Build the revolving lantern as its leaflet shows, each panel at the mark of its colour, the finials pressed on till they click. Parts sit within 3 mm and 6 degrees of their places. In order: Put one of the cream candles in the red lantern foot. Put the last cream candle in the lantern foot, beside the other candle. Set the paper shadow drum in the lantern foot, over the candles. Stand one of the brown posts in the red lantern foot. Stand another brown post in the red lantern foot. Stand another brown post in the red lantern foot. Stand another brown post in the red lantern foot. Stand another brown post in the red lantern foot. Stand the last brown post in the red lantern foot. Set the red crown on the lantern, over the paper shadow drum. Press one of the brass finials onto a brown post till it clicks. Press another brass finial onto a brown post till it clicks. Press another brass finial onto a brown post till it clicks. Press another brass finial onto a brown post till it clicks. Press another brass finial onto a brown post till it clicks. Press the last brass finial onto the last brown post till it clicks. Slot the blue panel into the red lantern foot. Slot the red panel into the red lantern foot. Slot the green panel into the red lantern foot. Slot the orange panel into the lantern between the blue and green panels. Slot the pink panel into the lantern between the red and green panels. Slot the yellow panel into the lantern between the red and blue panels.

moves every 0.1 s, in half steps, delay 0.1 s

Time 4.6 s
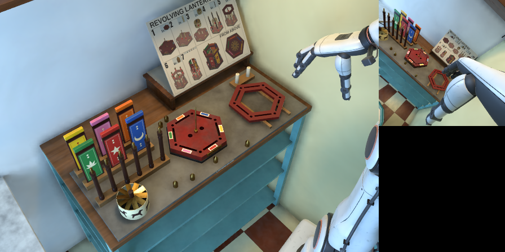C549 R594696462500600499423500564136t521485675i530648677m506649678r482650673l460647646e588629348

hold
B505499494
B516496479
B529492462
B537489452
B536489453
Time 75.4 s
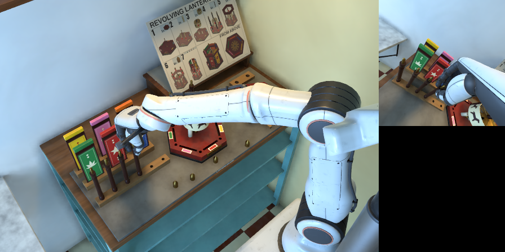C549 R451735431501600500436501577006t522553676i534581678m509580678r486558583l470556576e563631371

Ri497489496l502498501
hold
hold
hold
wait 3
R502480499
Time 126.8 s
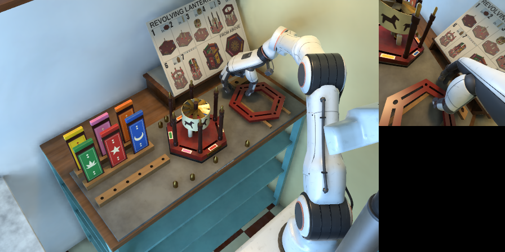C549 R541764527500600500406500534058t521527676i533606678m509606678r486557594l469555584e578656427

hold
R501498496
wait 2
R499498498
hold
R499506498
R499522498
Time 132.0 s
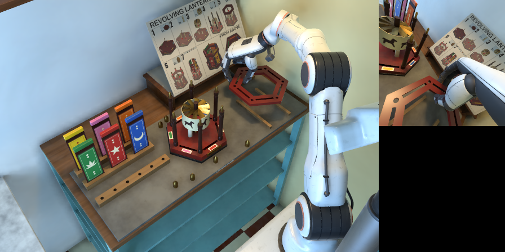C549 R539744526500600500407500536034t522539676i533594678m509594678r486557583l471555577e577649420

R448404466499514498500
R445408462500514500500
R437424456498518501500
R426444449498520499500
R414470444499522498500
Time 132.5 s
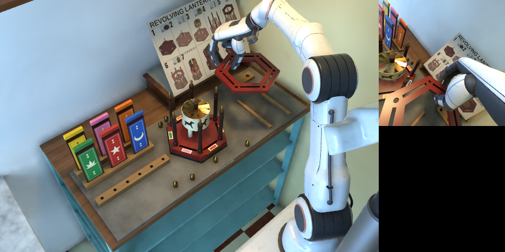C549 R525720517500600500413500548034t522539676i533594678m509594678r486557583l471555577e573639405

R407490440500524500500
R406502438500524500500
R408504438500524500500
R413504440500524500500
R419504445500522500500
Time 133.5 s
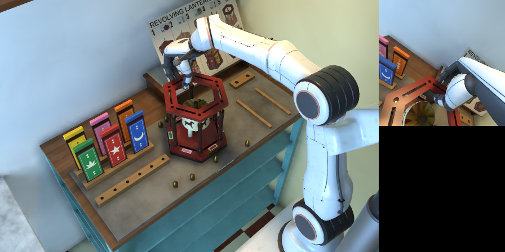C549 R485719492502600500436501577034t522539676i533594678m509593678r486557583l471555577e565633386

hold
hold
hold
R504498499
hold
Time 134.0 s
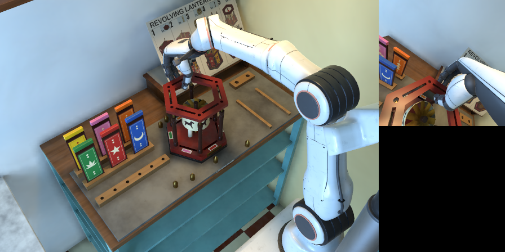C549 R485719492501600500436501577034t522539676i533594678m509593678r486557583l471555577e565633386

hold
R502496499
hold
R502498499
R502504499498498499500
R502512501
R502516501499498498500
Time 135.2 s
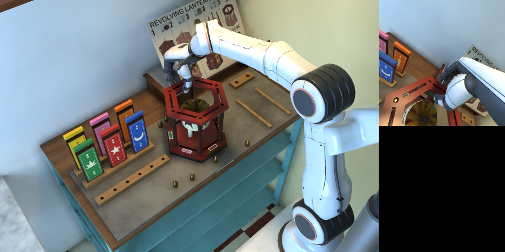C549 R485725493503600499435503576034t522539676i533594678m509593678r486557583l471555577e564634388

hold
hold
R502506499
R502514499
R502516499
R502512499
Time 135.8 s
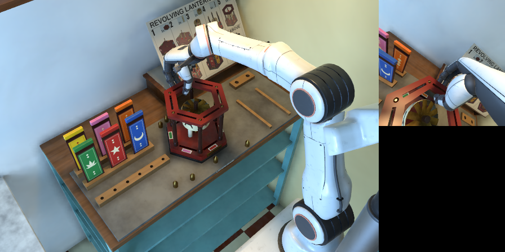C549 R485727493503600499435503576034t522539676i533594678m509593678r486557583l471555577e564634388

R501506498
hold
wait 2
R504498499t501517496i499492498m500492497l500499500
Rt500499500i500499500m500499500l500500501
Ri500501500m500501500l500501500
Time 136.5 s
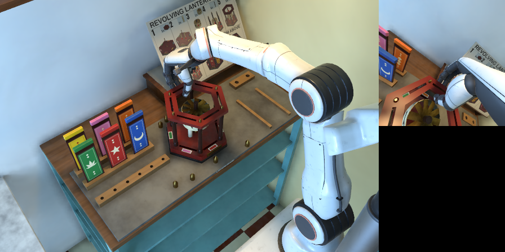C549 R485728493503600499435503576034t522538676i533594678m509594678r486557583l470554577e564634389

Rt500499500i500502500m500502500l501501500
Rt500499500i500503500m500503500l501500500
Rt500498500i500503500m500503500
Rt500492500i500509500m500508500r500499503l501500502
Rm500508500r500499506
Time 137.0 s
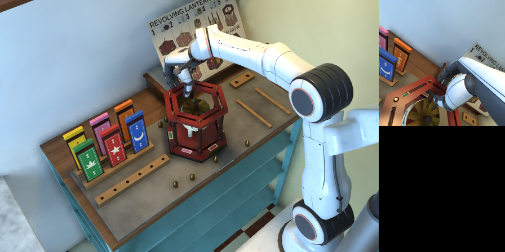C549 R485728493503600499435503576041t522535677i533597678m509597678r486558583l470555577e564634389

Ri500505500r500499505l500501505
Rl500501505
R501492498t500505500i500498500m500497500r500501506l500501505
R501474498t500511500i500492500m500491500
R502452499t500513500i500489500m500488500
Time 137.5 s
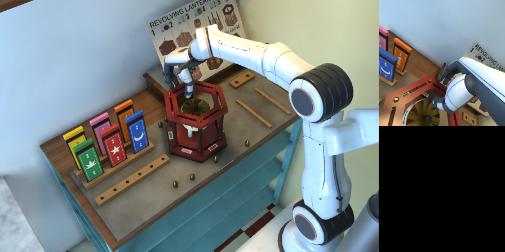C549 R485728492503600499435503576054t522529677i533604678m509604678r486556590l470556583e564634389

R502438499t500505500i500489500m500490500
R503438497t500503500i500496500m500495500
R509452489500506500500t499499500i500501500m500499500
R516472478501516502500t500508498i500498499m500497499r499500499l500500499
R529490464499526502500t500502500i500498500m500499500r499500500l500499500
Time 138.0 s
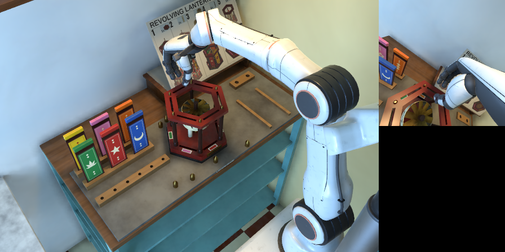C549 R486714492503600499436503577031t522540677i533593678m509592678r486557593l470556584e566633385

R539500455499532502500t500505499i500498500m500497499
R541504450498536501500t501512497i499495499m500494498r500501497l501500497
R541506448498538501500t500501500i500500501m500499500r500500501l501500500
R541506450500538500500t500495501i500500501m500503501
R541506450500536500500
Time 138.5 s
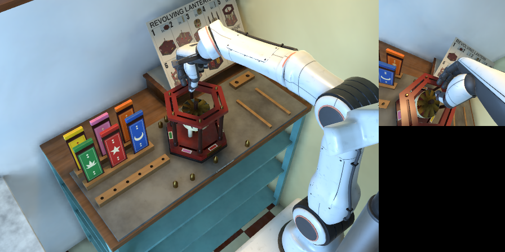C549 R495714480499600498462502593016t522551674i533589677m509586676r486558592l470555583e574630372

R541506450498536501500
R543506447498538501500
R541506450498538499500
R541506450498538499500
R541506450500536500500
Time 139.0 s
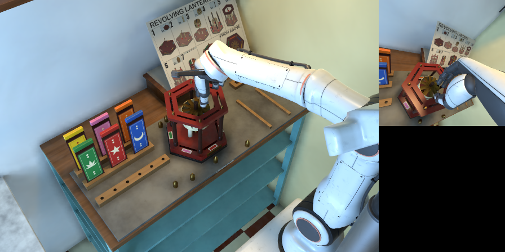C549 R506716467496600499497501600027t522542676i533590678m509591678r486557594l470555584e583630360

R541506450500536500500
R541508448498536499500
R539510451498538499500
R536514454498538501500
R532520459498538501500
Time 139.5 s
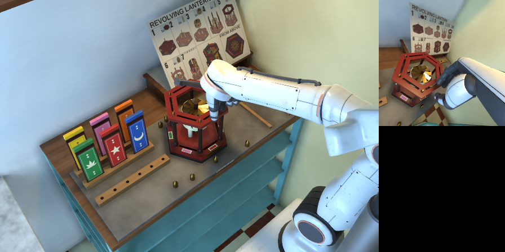C549 R517718454494600502532500595027t522542676i533590678m509591678r486557594l470555584e591631354

R526530467498536499500
R518544476498536499500
R509556487498538501500
R504566493500538500500
R501568498500536500500
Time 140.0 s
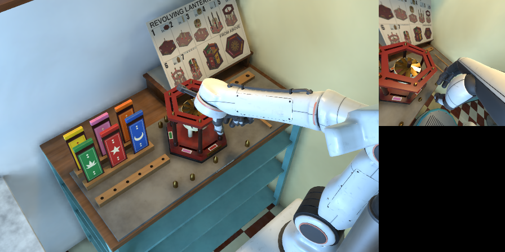C549 R523727446493600506563500577027t522542676i533590678m509591678r486557594l470555584e589630357

R499570498500536500500
R499572498500534500500
R498574499500530500500
R496578499500520500500
R492578502
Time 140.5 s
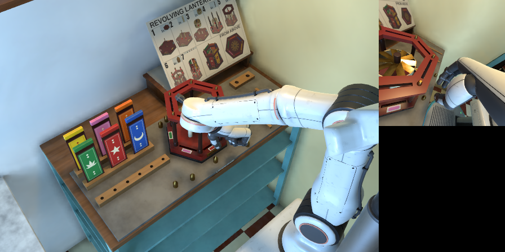C549 R523747445496600509585499553027t522542676i533590678m509591678r486557594l470555584e573630369

R492564502
R492544500
R494522500
hold
hold
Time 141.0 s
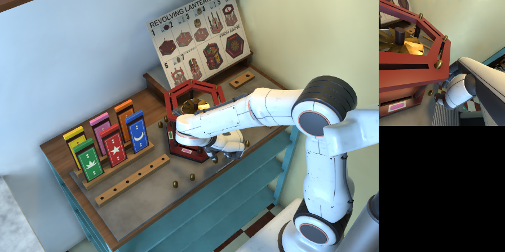C549 R520762446496600509587499550027t522542676i533590678m509591678r486557594l470555584e562632376

hold
R497510503
R491524505
R487534506
R487534506501500502500
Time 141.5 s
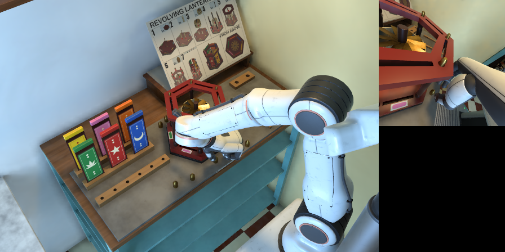C549 R519764447496600509587499550027t522542676i533590678m509591678r486557594l470555584e560633377

R490528507
R493520504
R496510501
R500504500
hold
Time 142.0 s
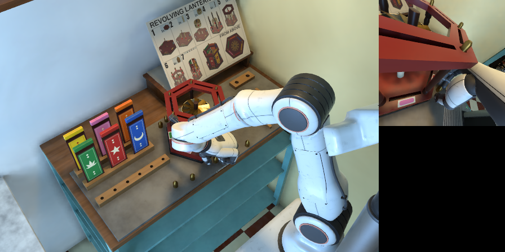C549 R516771448496600509587499550027t522542676i533590678m509591678r486557594l470555584e554635381

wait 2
R502498499
Rt500504500i500494499m500496500
hold
Ri500495500m500495500
Rt499503500i500496500m500495500
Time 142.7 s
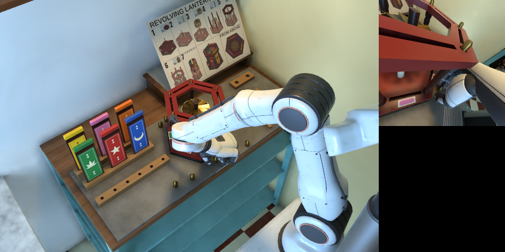C549 R516771448495599509587500550019t522546676i533585678m509587678r486557594l470555584e554635381

Ri500496500m500495500
Rt500503500i500495500m500495500
Rt500503500i500496500m500495500
Rt500500501i500498500m500495500
Rt501505499i500497499m500498499r500500499
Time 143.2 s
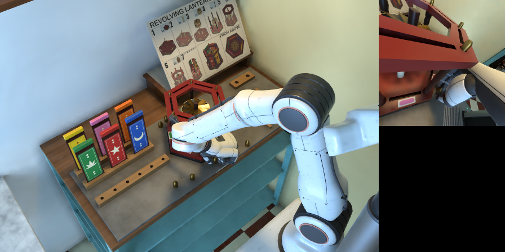C549 R516771448495599509587500550011t521548676i534580678m509580678r486557594l470555584e554635381

Rt502517494i498492497m499494496r500500496l500501497
Rt502523492i498490496m499492495l501500496
Rt502520493r500500496l501501496
Rt502520494i498488496m500490496r500500496l501501496
Rt502520493r500500496
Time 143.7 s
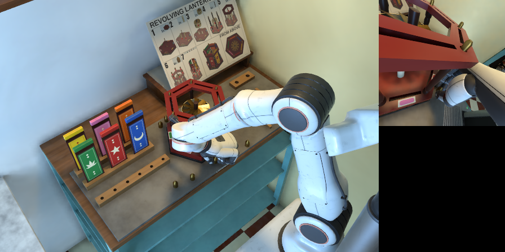C549 R516771448495599509587500550007t521551676i534579678m508579677r486557589l470556580e554635381

Rt502521493r500501496l501501497
Rt502522492m499489495r500501496l500501497
Ri497488495r500501496l500501497
Rt502523492r500501496l500501497
Ri497487495m500489495l500501497
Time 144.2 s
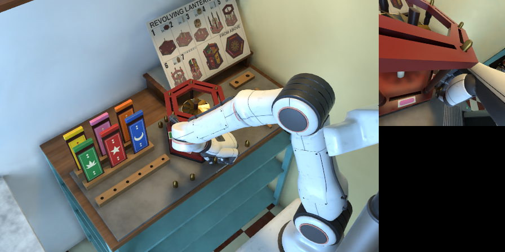C549 R516771448495599509587500550006t521552676i534579678m508579677r486558583l470558575e554635381

Rt503524491r499502498l500501498
R501498502m500488494r499502498l500501499
Rt503525491i496486495m499488494
Rr500502499
Rt502526490i496485494
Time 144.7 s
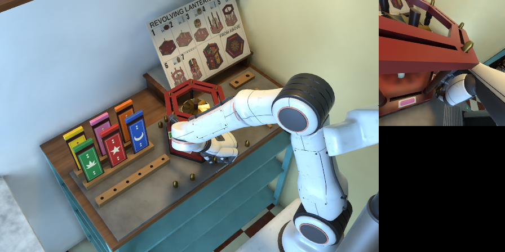C549 R516771448495600509587500550006t522552676i534579678m509579677r486560580l469559572e554635381

Rm499487494l502498502
Rt503526490
Rl501498502
Rm500488494l501498502
Rl502498502
Rl502498502
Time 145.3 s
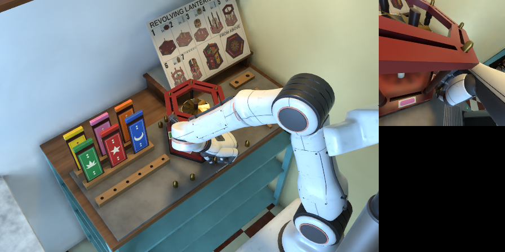C549 R516771448495599509587500550006t521552676i534579678m509578677r486561580l470556574e554635381

hold
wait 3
R511480495
R518458490
R524444489
R522438491
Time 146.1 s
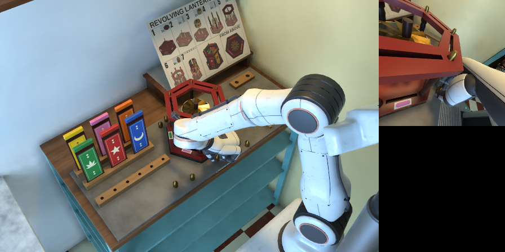C549 R518766447495599509586500550006t521552676i534579678m509578677r486561580l470555575e558633379

R524430491499498498500
R521424487499494498500
R515412481501486498500
R507402475501478498500
R503398474501472498500
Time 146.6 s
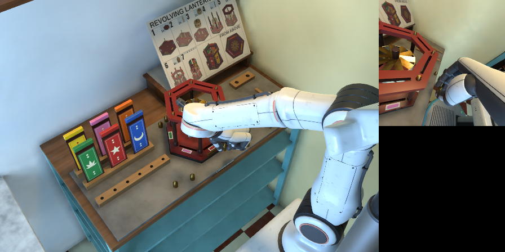C549 R523744443495599509582499557006t522552676i534579678m509578677r486561580l470555575e574630367

R497400478501468496500
R486412489501466496500
R473428506501464498500
R455448524501462498500
R446464535501464498500
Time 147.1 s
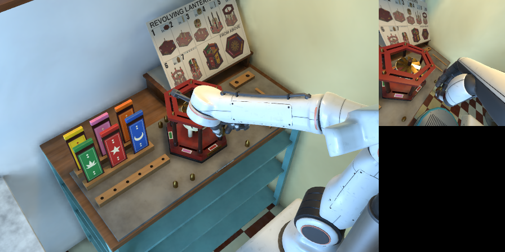C549 R519721441495599509561496579006t522552676i534579678m509578677r486561580l470555575e592631357

R440478545502466499500
R441488547502468501500
R453494539504476501500
R466498527504484501500
R483500513
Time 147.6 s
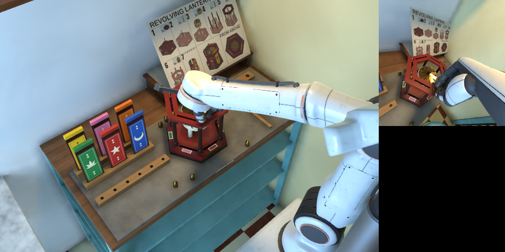C549 R505717451495600508537494593006t522552676i534579678m509578677r486561580l470555575e586630360

hold
hold
R500498500501498502500
hold
hold
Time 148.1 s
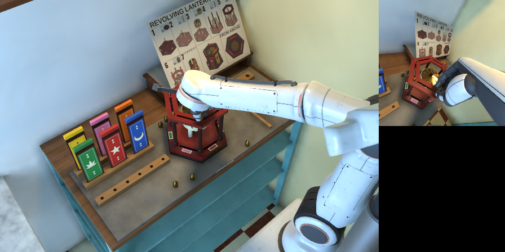C549 R503717452494599509534494594006t522552676i534579678m509578677r486561580l470555575e585630361

R504508501501502502500
R505518503
R503520503
R501516502
R502508499
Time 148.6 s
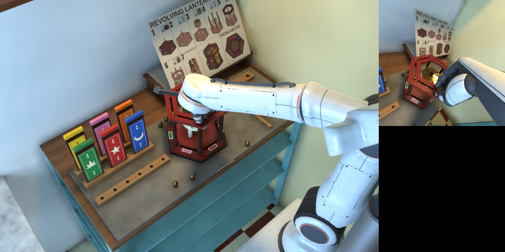C549 R503721453493599509535494594006t522552676i534579678m509578677r486561580l470555575e584630361

hold
hold
hold
R502502499
R502504499
R502510499
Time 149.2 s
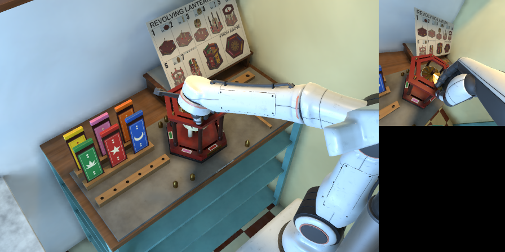C549 R503722453493599509535494594006t522552676i534579678m509578677r486561580l470555575e584630361

R500512500
R502518499
R502522499
R504522499
hold
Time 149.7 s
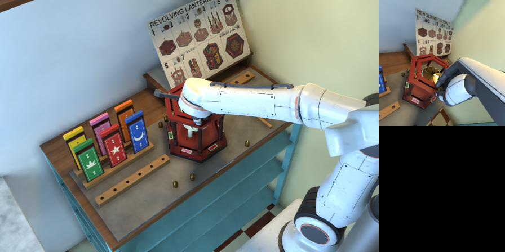C549 R503723453493599510534493594005t522552676i534579678m509579677r486561580l470555575e584629361

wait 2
R504512499
R504506499
R502500499
R502494499
R500490500
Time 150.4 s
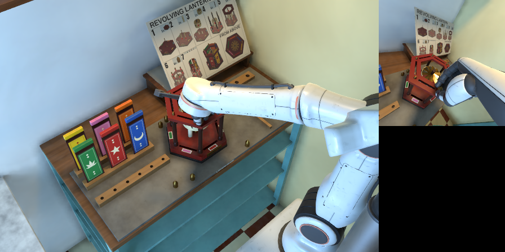C549 R503723453493599509535494594006t522552676i534579678m509579677r486561580l470555575e584630361

R500488500
R502492499
hold
hold
hold
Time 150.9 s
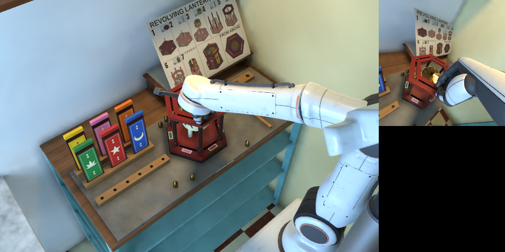C549 R503721453493599509535494594006t522552676i534579678m509579677r486561580l470555575e584630361

R502504499t501513496i498492497m500494497l500499501
R502508499t501500500i500499500m500499500r500500499l500500501
R502506499t500499500i500501500m500501500r500500499l500501500
Rt500499500i500502500m500502500r500500499l501501500
Rt500499500i499502500m500502500r499500500l501500500
Rt500498500i499502500m500503500r500500501
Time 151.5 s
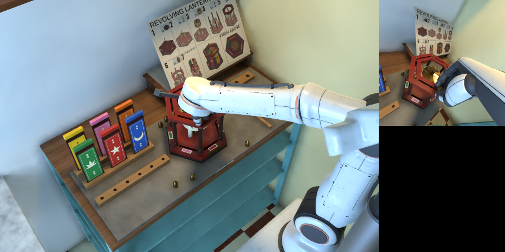C549 R503723453493599509535494594010t522550676i535581678m509580678r486561580l469555575e584630361

Rt499491500i500510500m500510500r500497504l501500502
Ri500511499m500511500r500498504l500501504
Rt500495500i500507499m500507500r500496506l501499504
Rt501500500i500501500m500501500r500498508l501500502
R500496500t500501500l501500502
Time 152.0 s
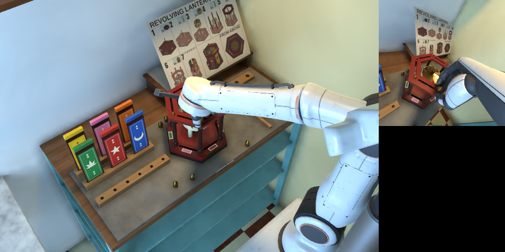C549 R503723453493599509535494594030t521541676i534592678m509592678r486558585l469555579e584630361

R500478500r500501505l501500503
R500458500i500499500r500500503
R501442498500498500500l500500502
R498438492498494499500l500501502
R489452478497488497500
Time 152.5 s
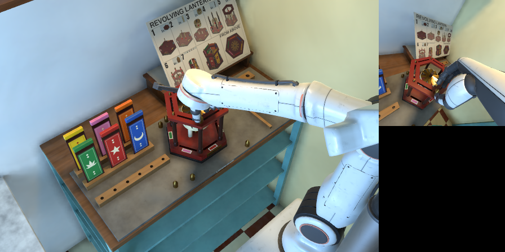C549 R503715452493599509534494594027t521542676i534591678m509591678r486557593l470554583e586630360

R481472464497480497500
R473502452496472495500
R469530445494468495500
R468556441494466495500
R468570441494466495500
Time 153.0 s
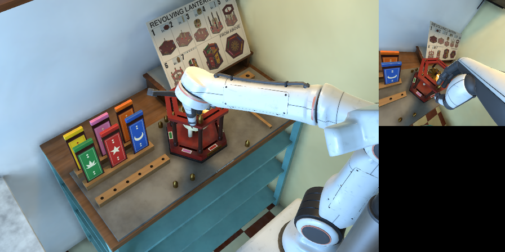C549 R497711442496600505514496599027t521542676i534591678m509591678r486557593l470555584e590630358

R471582446496468495500
R475590453496472495500
R485598465495478497500
R493602475496486499500
R498594488499492502500
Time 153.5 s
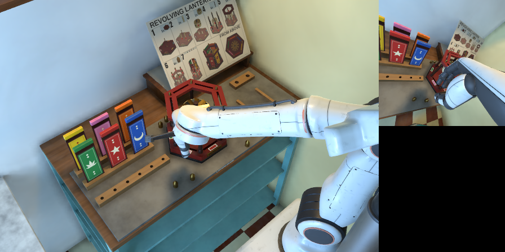C549 R490733429502600501487499599027t521542676i534591678m509591678r486557593l470555584e587630361

R504584499
R512572507
R521564513
R521554513500500500500
R517542509
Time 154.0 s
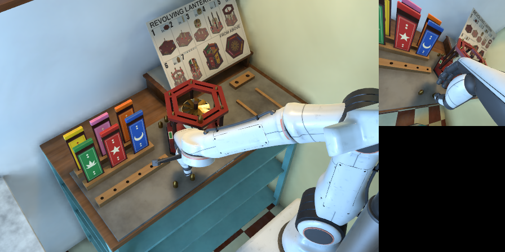C549 R492755428501600500483500598027t521542676i534591678m509591678r486557593l470555584e578629365

R510524505
R505506503501500502500
R502498501
hold
R502502499
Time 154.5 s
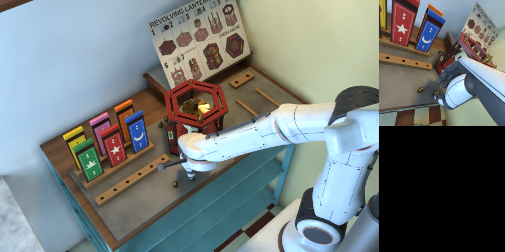C549 R494761430501600500482500598027t521542676i534591678m509591678r486557593l470555584e576629366

R504512501
R507526502
R509534502
R511538501
R510532499
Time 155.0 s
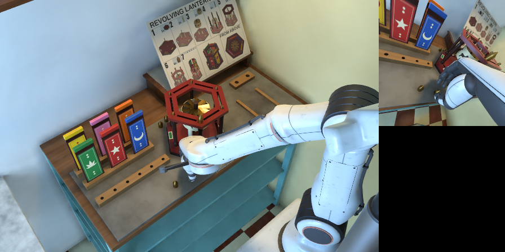C549 R495766430501600500482500598027t521542676i534591678m509591678r486557593l470555584e572630367

R508524500
R504512501
R504504499
hold
hold
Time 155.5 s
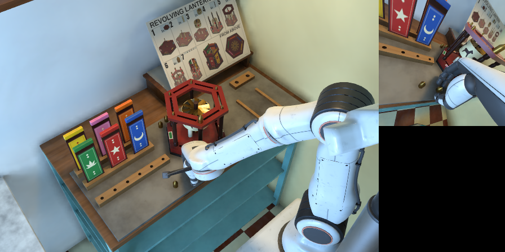C549 R496772430501600500482500598027t521542676i534591678m509591678r486557593l470555584e569630369

Rt500501500i500497500m500498500
Rt500504500i500495500m500495500
Ri500495500
Rt500503500i500495500m500495500
Rt500503500i500495500m500495500
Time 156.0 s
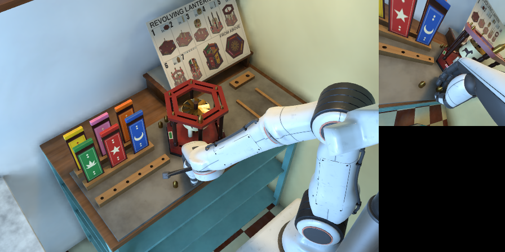C549 R496772430501600500482500598019t521546676i534586678m509586678r486557593l470555584e569630369

Rt500503500i500494500m500495500
Rt500503500i500494500m500495500
Rt500503501i500494500m500495500
Rt500499500i499498499m500499500
Rt501511496i498494497m500496497r500501498l500500499
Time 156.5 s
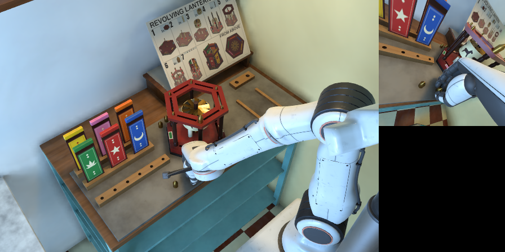C549 R496771430501600501482500598010t521548677i535578679m509580678r486557593l470555584e569630369

Rt503524491i497490495m499491494r500500496l501500496
Rt504532488i497486494m499487493r500500496l501501496
Rt503529489r500500496l501501496
Ri497485494m499486494r500500496l501501496
Rr500501496
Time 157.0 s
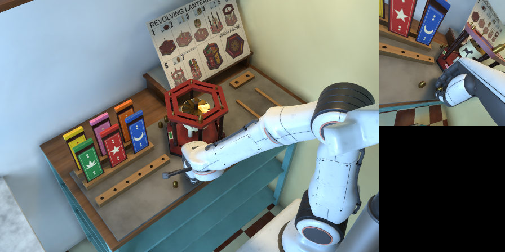C549 R496772430501600500482500598006t521551675i534578678m509579677r486557588l470556580e569630369

Rr500501496l500501497
Rm499485493r499501496l500501497
Ri496487495l502497500
Rl502497501
hold
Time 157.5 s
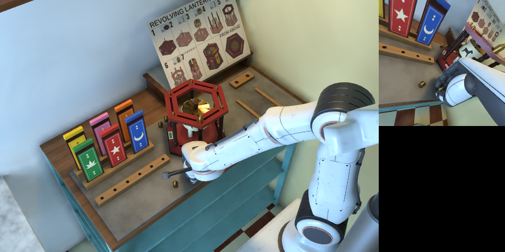C549 R496772430501600500482500598004t521552675i534577677m508579677r486558583l471555576e569630369

hold
Rm500486493
hold
hold
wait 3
R496478501
